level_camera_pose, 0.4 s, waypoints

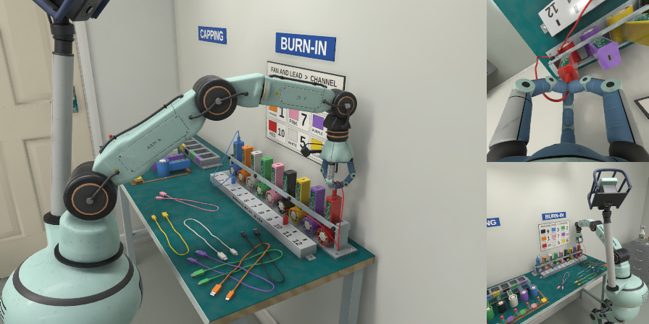R 267 491 1037, 3 100 -4, 51 2 86, 1, tips 0 -8 133, 8 4 132, -7 4 133. Base. Camera 683, 0 37 93, 100 1 0
R567623509503600496551502586001t500500500i500500500m500500500 B500500500

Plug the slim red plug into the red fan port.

R567626509502600496551502586000t500505497i494496497m506495495
